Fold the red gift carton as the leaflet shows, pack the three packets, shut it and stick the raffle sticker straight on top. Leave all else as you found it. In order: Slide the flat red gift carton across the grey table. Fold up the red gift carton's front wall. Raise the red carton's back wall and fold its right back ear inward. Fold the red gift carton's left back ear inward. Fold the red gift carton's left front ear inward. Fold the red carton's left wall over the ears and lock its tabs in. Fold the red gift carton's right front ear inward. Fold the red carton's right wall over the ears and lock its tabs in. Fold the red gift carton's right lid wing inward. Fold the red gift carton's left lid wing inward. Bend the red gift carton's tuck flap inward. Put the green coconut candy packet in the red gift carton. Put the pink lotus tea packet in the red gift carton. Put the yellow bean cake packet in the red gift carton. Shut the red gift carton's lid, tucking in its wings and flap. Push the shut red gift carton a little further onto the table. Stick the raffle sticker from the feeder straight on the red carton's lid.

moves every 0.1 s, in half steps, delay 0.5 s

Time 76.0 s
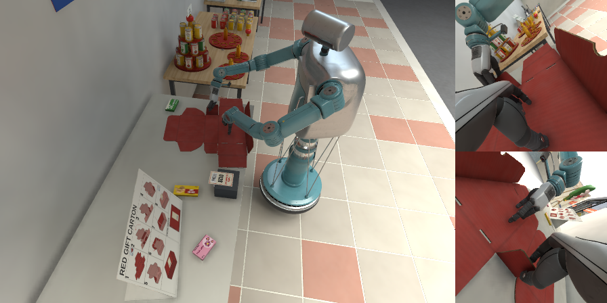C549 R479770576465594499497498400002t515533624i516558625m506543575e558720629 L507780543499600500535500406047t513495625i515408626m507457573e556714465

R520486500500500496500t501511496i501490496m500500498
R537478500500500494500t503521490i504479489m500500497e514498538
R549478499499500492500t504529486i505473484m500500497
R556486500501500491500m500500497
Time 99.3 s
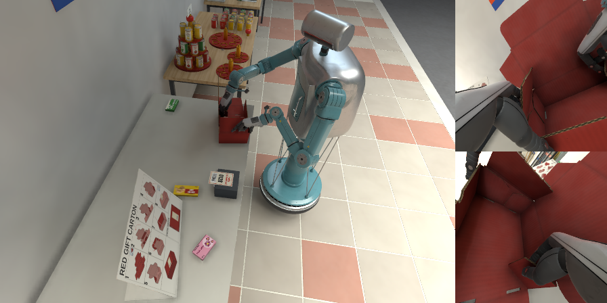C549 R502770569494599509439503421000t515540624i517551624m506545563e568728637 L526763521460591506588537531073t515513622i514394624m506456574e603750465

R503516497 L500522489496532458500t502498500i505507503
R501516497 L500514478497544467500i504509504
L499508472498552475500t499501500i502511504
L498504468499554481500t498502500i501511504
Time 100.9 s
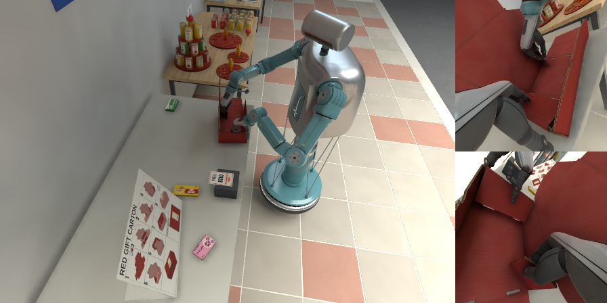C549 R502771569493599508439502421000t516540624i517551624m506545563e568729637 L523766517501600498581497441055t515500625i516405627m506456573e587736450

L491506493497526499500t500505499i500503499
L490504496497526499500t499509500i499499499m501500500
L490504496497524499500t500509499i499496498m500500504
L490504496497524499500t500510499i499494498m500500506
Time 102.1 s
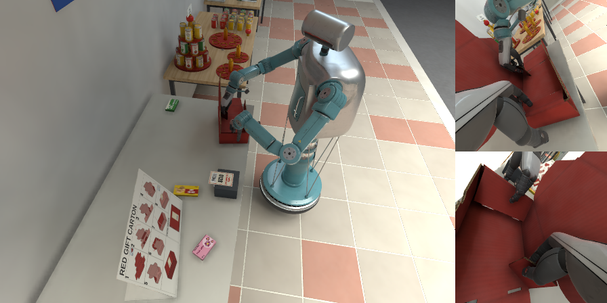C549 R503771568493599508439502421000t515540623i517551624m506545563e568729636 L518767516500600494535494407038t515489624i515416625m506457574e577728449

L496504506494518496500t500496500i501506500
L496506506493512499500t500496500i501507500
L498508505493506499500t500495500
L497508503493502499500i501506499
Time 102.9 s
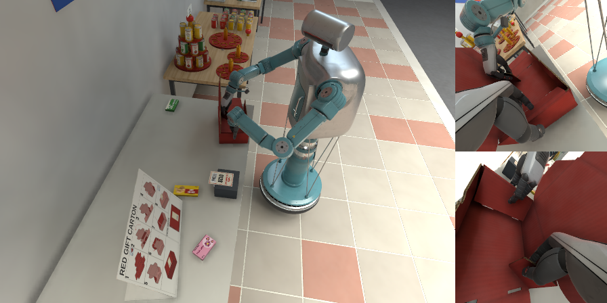C549 R503771568493599508439502421000t515540623i517551624m506545563e568729636 L516768518500599485513485402019t515476624i515428625m506456570e569725455

Lt500495499i501506499m500500498
Lt501494499i501507499m500500498
Lt501492499i501508499m500500497
Lm500500497
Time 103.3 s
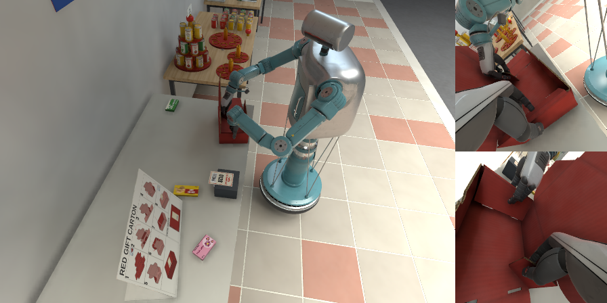C549 R503771568493599508439502421000t515540623i517551624m506545563e568729636 L516768518500598483513483402016t515474623i515430625m506457570e568725456

Lt500494499i500506499m500500497
Lt500497499i500503499m500499498
Lt500496499m500499500
L499506503493500499500t501487497i502512497
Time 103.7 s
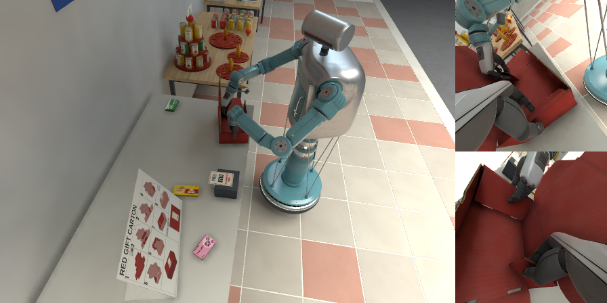C549 R503771568493599508439502421000t515540623i517551624m506545563e568729636 L516768518500598482513483402014t515473624i516432625m506456567e568725456

L499508503487498499500t501485496i502514496
L499508503488498498500t502484496i502515496m500500501
L500506500t502483495i502513497
Lt503482495
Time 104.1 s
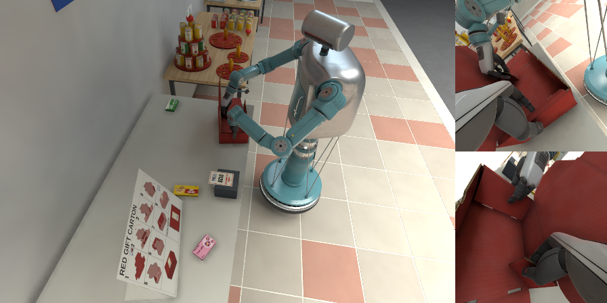C549 R503771568493599508439502421000t515540623i517551624m506545563e568729636 L516769518500598482513482403014t515473624i515432625m506456565e568725456

L499504498t503481494i502511497
Lt503479494i502513496
L501506497t503479493i502515495m500500499
L500506496t503478493i502517494
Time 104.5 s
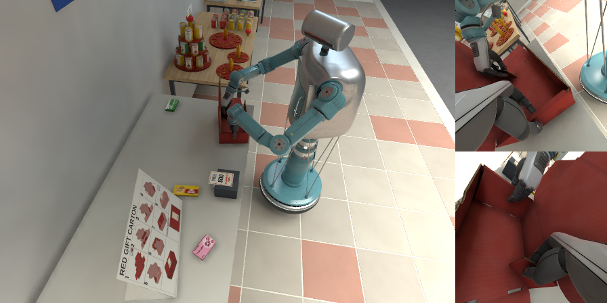C549 R503771568493599508439502421000t515540623i517551624m506545563e568729636 L516769517501597476514476404008t515470623i516439624m506456566e567724457

Lt503478492i502518493
L498506496t504477491i503519492m500500499
Lt504476491i503520492
Lt504475490i504521491
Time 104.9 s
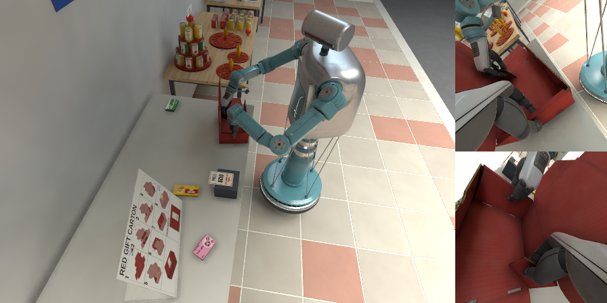C549 R503771568493599508439502421000t515540623i517551624m506545563e568729636 L516769517501597476514476404007t515468623i516438624m506456566e567724457

hold
Lt504474489i504523490m500500499
Lt505473489i504524490
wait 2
L498502501500500500500
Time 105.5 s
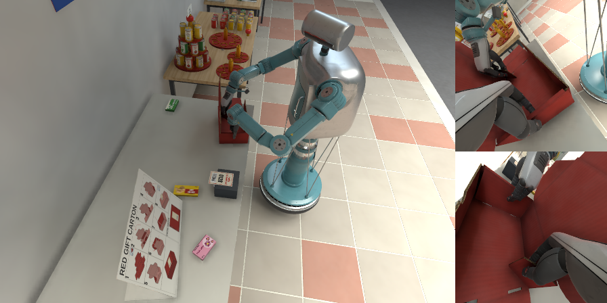C549 R503771568493599508439502421000t515540623i517551624m506545563e568729636 L516769517501597477514477404006t515467623i516438624m506456565e567724457

hold
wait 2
L498500501500500500500
hold
hold
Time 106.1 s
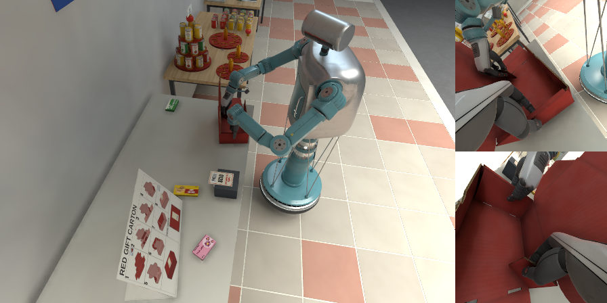C549 R503771568493599508439502421000t515540623i517551624m506545563e568729636 L516769517501597477514477404006t515467623i516438624m507456564e567724456

L498502501
hold
Lt504476490i503521491m500499499
Lt503482494i502516495
Lt501494498i501505498m500500499
Lt500501500i501500500m500501501
Lt500501500i500499500
Lt500501500i500498500
Lt500501500
Lt501496499i500501500m500501510
Lt502484496i502513497m500501508
Lt503473491i503523492m500500503
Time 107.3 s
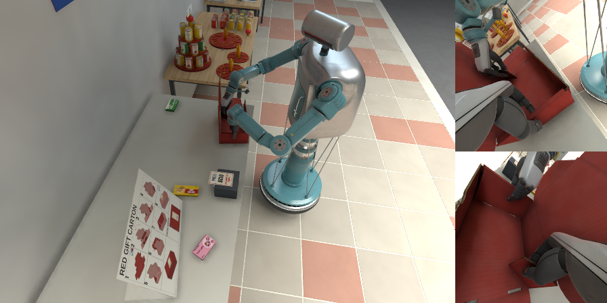C549 R503771568493599508439502421000t515540623i517551624m506545563e568729636 L516769517501597477514477404009t515470624i516437624m507456564e567724456

Lt503471488i504526489m500500497
Lt503472488
Lm500500497
Li502525489m500500497
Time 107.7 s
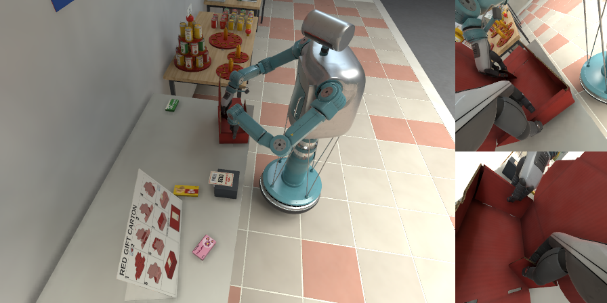C549 R503771568493599508439502421000t515540623i517551624m506545563e568729636 L516769517501597477514477404007t515469624i516437624m507457571e567724456

Lm500500497
hold
Lt503472488m500499498
hold
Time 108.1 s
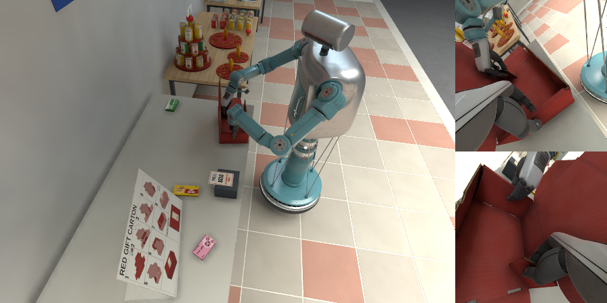C549 R502771568493599508439502421000t515540623i517551624m506545563e568729636 L516769517501597477514477404005t516467624i519439624m507457567e567724456

hold
Lm500499499
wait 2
Lt503474490i502522491
Lt503476490i502521491
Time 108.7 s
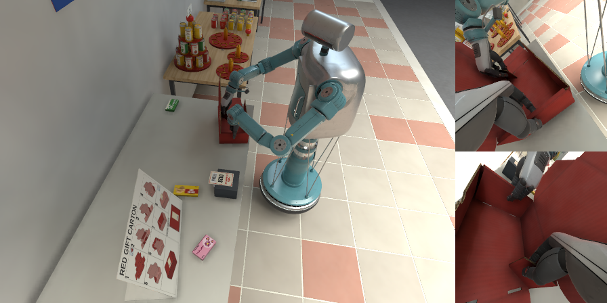C549 R503771568493599508439502421000t515540623i517551624m506545563e568729636 L516769517501597477514477404006t516467624i518438624m507455563e567724456

Lt501487496i500511496
Lt499500500i499500500
Lt500501500i500499500
Lt500501500i501499500
Lt501501500i501498500
hold
L499504498497500499500t501489498i499506499m500501510
L499508498491500499500t502478493i501518494m500501507
L499508498491498499500t503470488i503527489m500500503
Lm500500497
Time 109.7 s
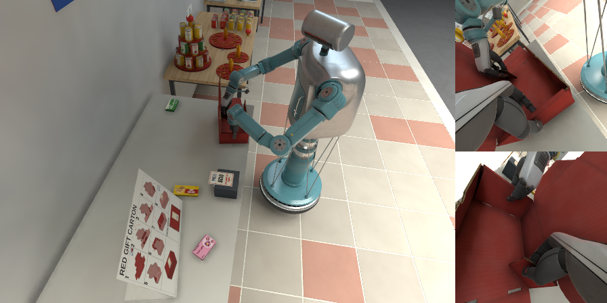C549 R503771568493599508439502421000t515540623i517551624m506545563e568729636 L516769517501597477514477404010t515470624i518436624m507455563e567724457

L499506498497500499500t504471488
Lm500500497
Lm500500497
hold
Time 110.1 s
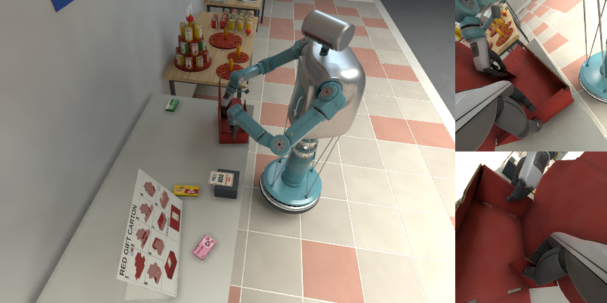C549 R503771568493599508439502421000t515540623i517551624m506545563e568729636 L516769517501597474514474404006t515468624i517438624m507456570e566724457

Lm500499498
hold
hold
hold
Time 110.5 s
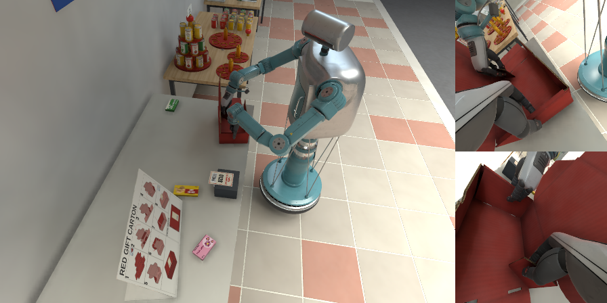C549 R503771568493599508439502421000t515540623i517551624m506545563e568729636 L516769517501596473514473405006t514468624i515438624m507456565e566724458

hold
hold
L498502501500500500500
hold
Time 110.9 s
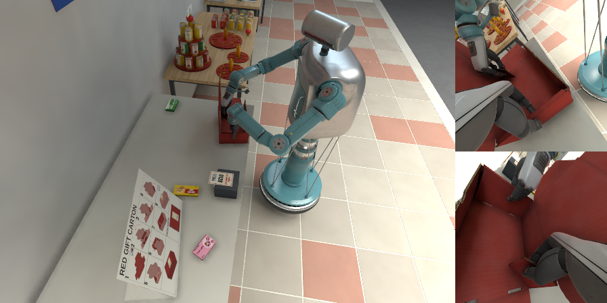C549 R503771568493599508439502421000t515540623i517551624m506545563e568729636 L516769517501596473514473405006t514467624i516438624m507455564e566724457

hold
hold
L498500501500500500500
hold
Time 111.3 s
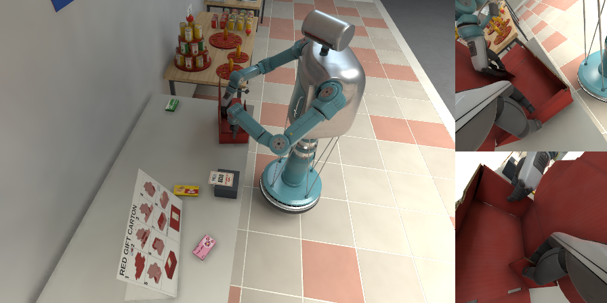C549 R503771568493599508439502421000t515540623i517551624m506545563e568729636 L516769517501597474513474404006t514467624i516439624m507455563e566724457

hold
hold
Lt503473489i504521492m500500499
Lt502476490i503518493
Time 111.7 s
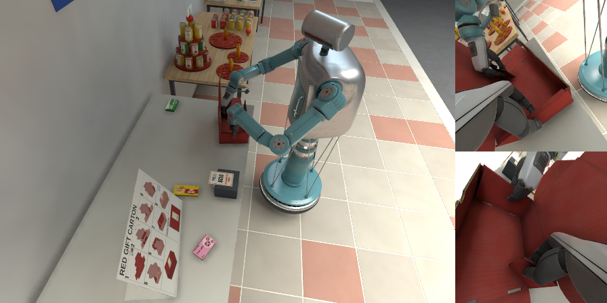C549 R503771568493599508439502421000t515540623i517551624m506545563e568729636 L516769517501597474513474404005t515467624i516439624m507455563e566724457

Lt501484495i501512496
Lt499495498i498504498m500500501
Lt499501500i499500500m500500501
L498502501t500501500i500499500
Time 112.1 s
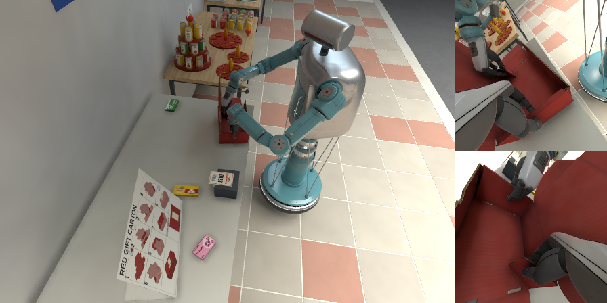C549 R502771568493599508439502421000t515540623i517551624m506545563e568729636 L516769517501597474514474404004t516466624i519440624m507455563e567724457

Lt500501500i500498500
Lt500501500i500498500
Li500498500
Lt500500499
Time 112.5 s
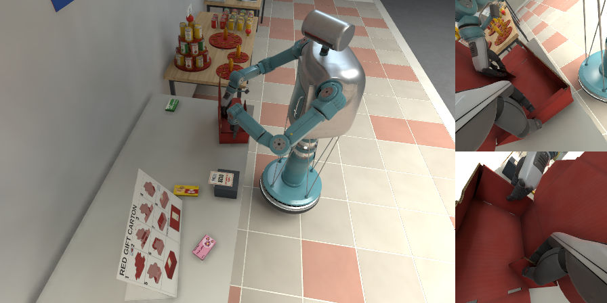C549 R503771568493599508439502421000t515540623i517551624m506545563e568729636 L516769517501597474514474404006t515468624i516439624m507455563e567724457

Lt501493498i499500500m499501510
L497506499493500499500t502482495i501512497m499501508
L497510499488498498500t503472490i503523492m500500503
Lt503472489i504525490m500500497
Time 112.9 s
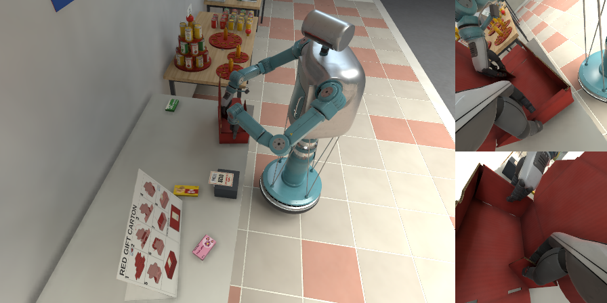C549 R503771568493599508439502421000t515540623i517551624m506545563e568729636 L516769517501597474513474404010t515471624i516437624m507455563e566724457

hold
Lt503472488m500500497
L501508497m500500497
Lm500500497
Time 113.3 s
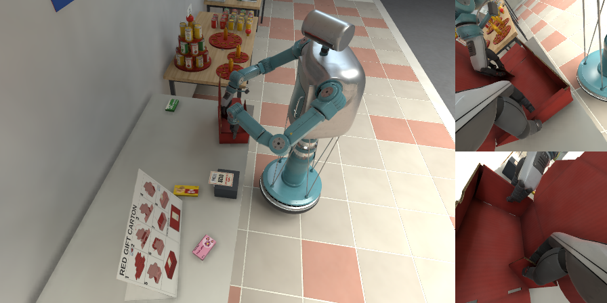C549 R503771568493599508439502421000t515540623i517551624m506545563e568729636 L516769517501596470514470405005t515467623i516438624m506456571e565723458

hold
Lm500499498
hold
hold
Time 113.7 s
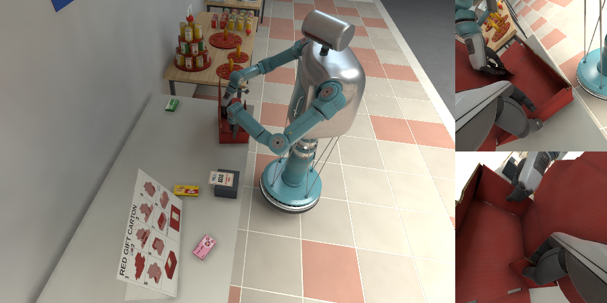C549 R503771568493599508439502421000t515540623i517551624m506545563e568729636 L516769517501595470515470406004t517467623i520440624m506456566e565723458

hold
hold
L502504499506502498500
L503502497513502499500
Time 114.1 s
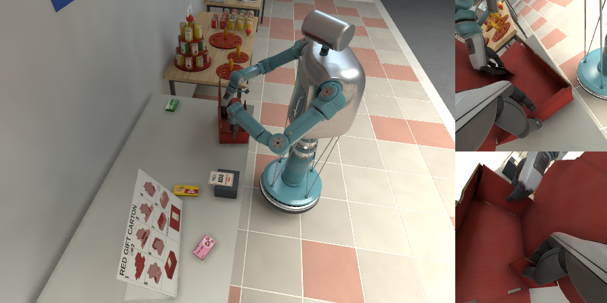C549 R503771568493599508439502421000t515540623i517551624m506545563e568729636 L516769517501595470515470406004t517466623i520440624m506456563e566723458

L502498495520500500500
L502496495524500501500
L500496496530502500500t502475490i501524489
L498496496533502501500
L497496497527500502500
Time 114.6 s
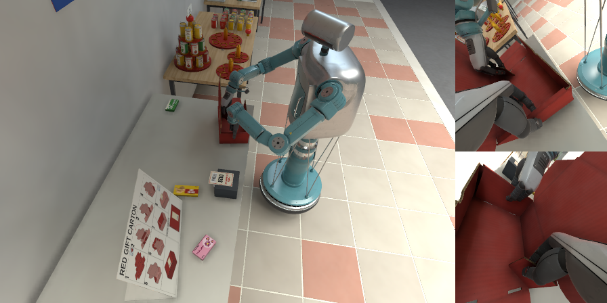C549 R503771568493599508439502421000t515540623i517551624m506545563e568729636 L516769517501596473514473405003t517466623i520440624m506455563e567724457

L497496499520500500500
L498496501512500502500
hold
hold
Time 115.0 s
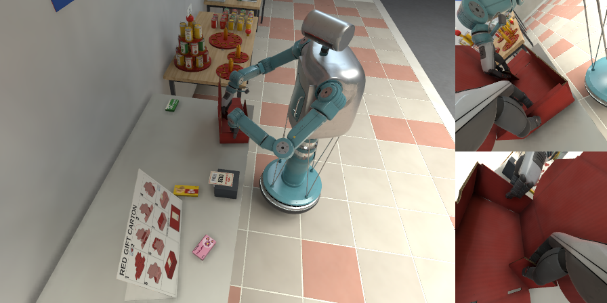C549 R502771568493599508439502421000t515540623i517551624m506545563e568729636 L517769516501600491514491401000t516462622i517443623m506455563e572726452

R501514502t501526488i505475487 L497502503495500498500t503480492i503518492
R501512502t500522491i503479490 L497508503488500498500t503484494i503514494
R502510504t500519492i503482491 L497510503491500499500t502487496i502512495
Rt500517493i503483492 L499514503496500500500t502489497i502510496
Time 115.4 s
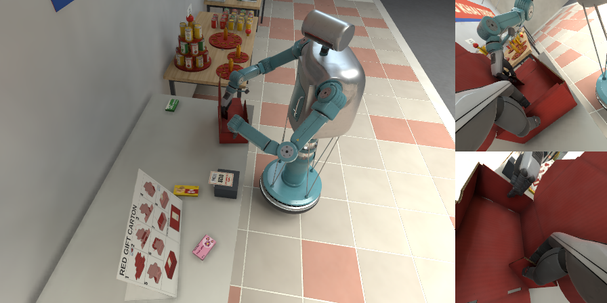C549 R502771568493599508439502421000t515540623i517551624m506545563e568729636 L516769516499600503514503401000t515462622i516443623m506455563e575727450

Rt500516494i502485493 L501518502502500499500t501490497i501509496
Rt500515495i502486494 L500522500504500500500t501491497
Rt500514495i501487494 L502526499504500498500i501507497m500500501
Rt500514495i500488495 L502528499i501505498
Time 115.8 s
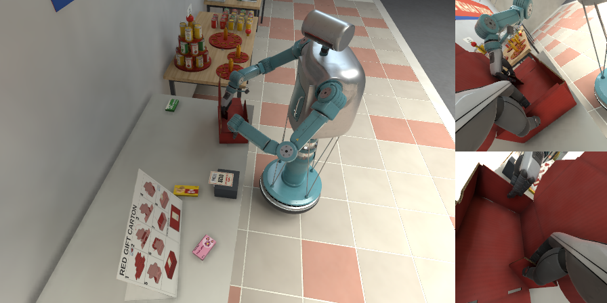C549 R503771568493599508439503421000t514540624i518552625m506545563e568729637 L516769516500600498514498401000t516462623i516443623m506455562e573727451

Rt500513495i499489495 L502530499i501504499
Ri502488495 L504534498
Ri502488495 Li500503499
Lt501489497
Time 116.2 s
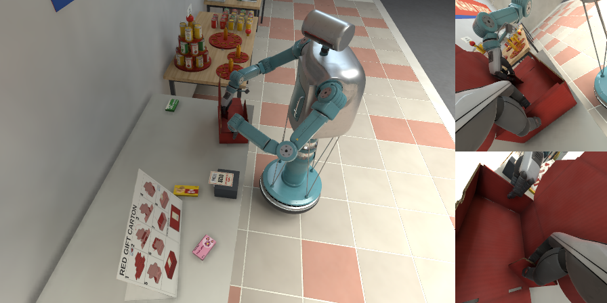C549 R503771569493599509439503421000t515539624i520551625m506545563e568729637 L516770516499600500514500401000t516464623i516444623m506455561e574727451

Rt501512496
hold
hold
hold
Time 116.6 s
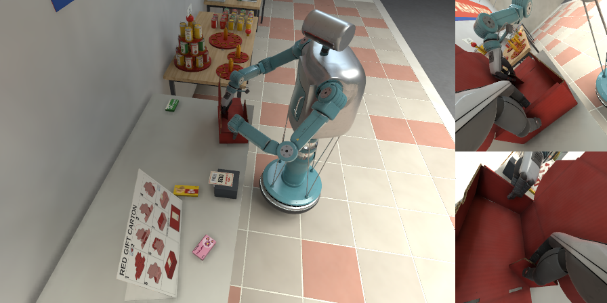C549 R503771569494599508439503421000t514539624i517552625m506545563e568729637 L516770516498600500514500401000t515465623i517445623m506454560e574728451

Rt503520492i504482491m500500501 L503518497t501490497i500501500
Rt504528487i505474486 L504508498500498496500t501493498m500500502
Rt504529486i505473485 L504506498t500498500i500501500m500500501
R498508501m500500499 L502504499t500501500i500501499m500500499
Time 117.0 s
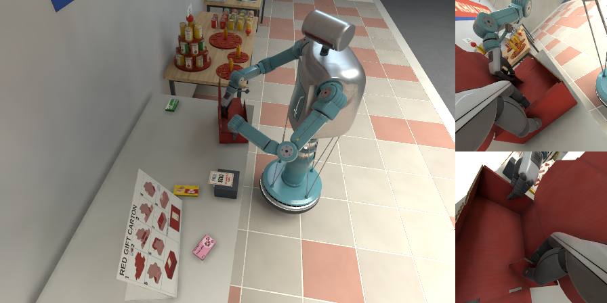C549 R503771569494599508439503421000t514539624i517552625m506545563e568729637 L516770516498600500514500401000t515465624i517445622m506454560e574728451

Ri505474485 L502494499t500501500i500500499
L500476500500498500500t501499500i500501500
L499444498500490500500t501500500i500501500
L499426498500482500500t501504500i500497501m500500502
L499438507500480500500t500512500i499488501
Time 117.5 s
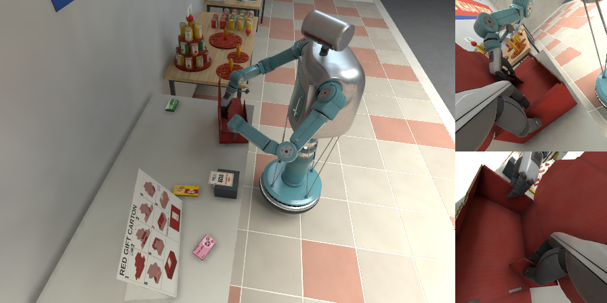C549 R503771569494599508439503421000t514540624i517551624m506545563e568729637 L516770516500600500515500401002t515466624i516444623m506454561e574728451

L499462518500480500500t500505500i499492501m500501506
L499486529499484498500t500507500i499489501m500501507
L499498535499486498500t500502500i500494501m500503508
L498502538500488500500t500508500i500490501m500501507
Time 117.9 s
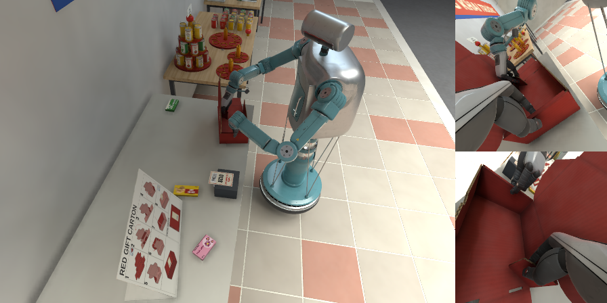C549 R503771569494599508439503421000t514540624i517551624m506545563e568729637 L517760516500600500521500402004t515467624i516443623m506454560e574725449

L498502536500488500500t500503500i500496500m500500506
L498504536500490500500t500508500i500492500
L498504536500490500500t500503500i500497500
L498502538500488500500t500508500i500492500m500500501
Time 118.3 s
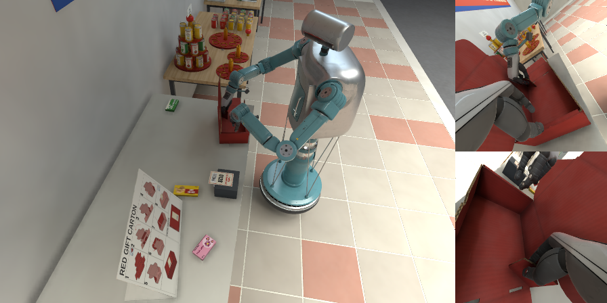C549 R503771569494599508439503421000t514540624i517551624m506545563e568729637 L517755521500600500533500406017t515475624i515431625m507456568e572725451

L499504535500488500500t500503500i500497500
L498516531500490500500t500508500i500492500
L497530525501494502500t500508500i500493500
L495550515500496500500i500495500
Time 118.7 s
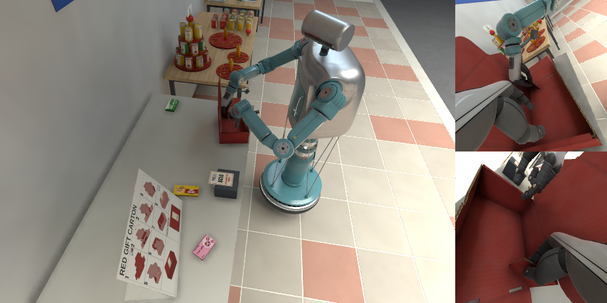C549 R503771568494599508439503421000t514540624i517551624m506545563e568729637 L516756530500600500541500409028t515482624i515422625m506456573e570727455

L493566509
L492574506t500501500
Rt505529486 L493574505
L497564503
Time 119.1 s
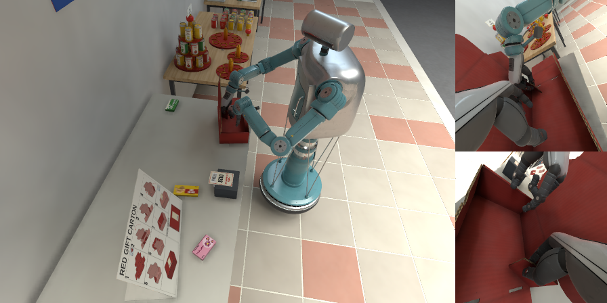C549 R503771569494599508439503421000t514540624i517551624m506545563e568729637 L516758535500600499547500412039t515489624i515415625m506456574e569729460

Rt504522491i504480490 L498552501
Rt501508497i501493497 L498542501
Rt500499500i500501500 L500536500
Rt500499500i500501500 L501526497500500500500
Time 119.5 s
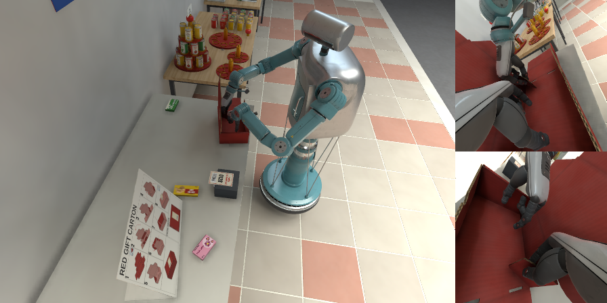C549 R503771568494599508439503421000t514540624i517551624m506545563e568729637 L515774537500600499547499412043t515493624i515413625m506456574e572733463

Rt500498500i500502500
Rt500498500i500502500 L503526497
Rt501497500i500504500 Lt500498501i499496501
Rt501497500 Lt500497501
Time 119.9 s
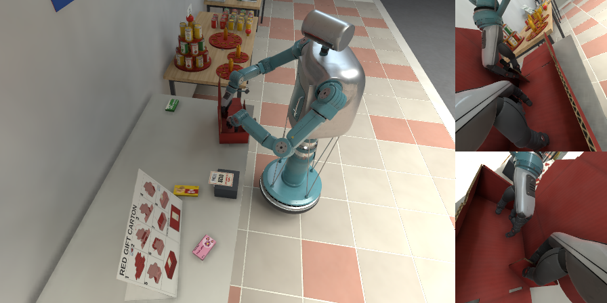C549 R503771569494599509439503421000t514538624i517553625m507545563e568729637 L514780538499600500548501412043t515494624i515416625m506456574e574735465

Li499495501
L502528495
Rt500497499i499503500m500500502 Lt501496500i500493500
Rt501494499i499506500m500499505
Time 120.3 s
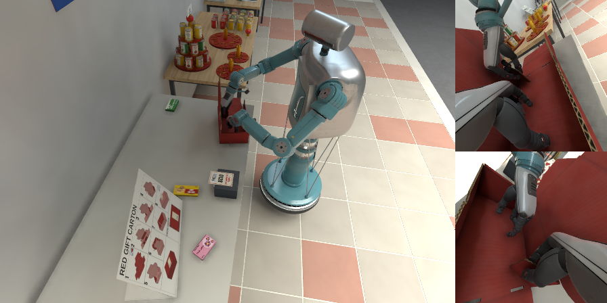C549 R503772569494599509439503421000t514535624i517554625m507545563e568729636 L514780538499600500547501412044t515495624i515416625m506456574e574735465

R497500499t502494500i499507501m500499504 Li500492499
Rt502495501m500499507 Lt500496500i499492499
R498494501t501494501i499506501 L503528497i499492499
R500468504t501496500m500501504 Lt500496500i499492499
